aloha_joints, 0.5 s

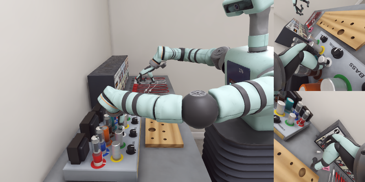R joints 64 74 -43 124 89 -98 93, 501 -235 181, 1 0 -100, 100 0 1, 33, tips 12 8 92, 12 71 93, 6 36 62. L joints 85 40 -72 59 140 -75 -42, 605 84 93, 1 0 -100, -1 100 0, 10, tips 12 -24 104, 12 -56 106, 6 -38 53. Torso joints 224. Base. Camera 498 717 494, 5 -94 -35, -100 -4 -3
[1.483, 0.700, -1.250, 1.036, 2.441, -1.315, -0.728, 0.12, 0.012, -0.024, 0.104, 0.012, -0.056, 0.106, 0.006, -0.038, 0.053, 1.118, 1.296, -0.751, 2.172, 1.552, -1.709, 1.623, 0.41, 0.012, 0.008, 0.092, 0.012, 0.071, 0.093, 0.006, 0.036, 0.062, 0.224, 0.000, 0.000, 0.000]

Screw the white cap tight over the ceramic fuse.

[1.485, 0.699, -1.255, 1.037, 2.443, -1.319, -0.719, 0.17, 0.012, -0.021, 0.104, 0.012, -0.058, 0.106, 0.006, -0.037, 0.053, 1.118, 1.295, -0.752, 2.170, 1.552, -1.708, 1.622, 0.40, 0.013, 0.009, 0.091, 0.012, 0.071, 0.093, 0.006, 0.036, 0.062, 0.224, 0.000, 0.000, 0.000]
